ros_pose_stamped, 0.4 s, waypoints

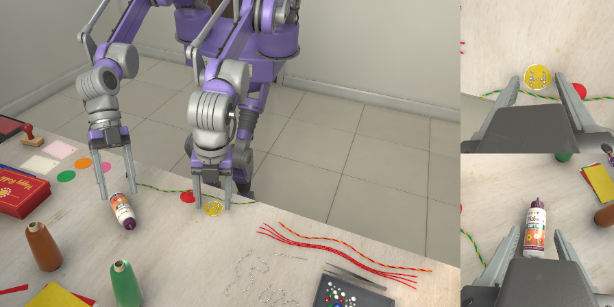R 773 108 54, 48 45 -75, 82 -55 19, 51. L 688 292 21, 0 0 -100, 38 -92 0, 53. Camera 1184 557 598, -72 -33 -61, -42 91 1
right_pose: {position: {x: 0.7732, y: 0.1080, z: 0.0545}, orientation: {x: -0.809, y: -0.470, z: -0.345, w: 0.081}}
right_gripper: {position: 0.0510}
left_pose: {position: {x: 0.6878, y: 0.2922, z: 0.0214}, orientation: {x: 0.981, y: 0.196, z: -0.002, w: 0.001}}
left_gripper: {position: 0.0531}

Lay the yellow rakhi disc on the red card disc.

right_pose: {position: {x: 0.7830, y: 0.1173, z: 0.0304}, orientation: {x: -0.810, y: -0.469, z: -0.344, w: 0.078}}
left_pose: {position: {x: 0.6856, y: 0.2922, z: 0.0077}, orientation: {x: 0.981, y: 0.196, z: -0.002, w: 0.000}}
